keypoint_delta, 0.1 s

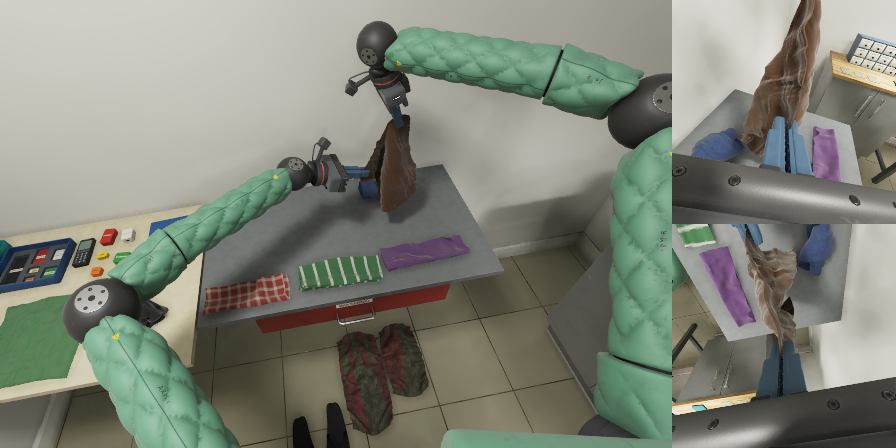R 123 507 778, 28 96 7, -21 -1 98, 2. L 32 642 746, 90 30 31, 32 1 -95, 2. Base. Camera 1645, -6 75 65, 100 7 0

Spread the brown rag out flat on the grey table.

R500502499487504501489505493 L489482503491527494495526485 B500500500
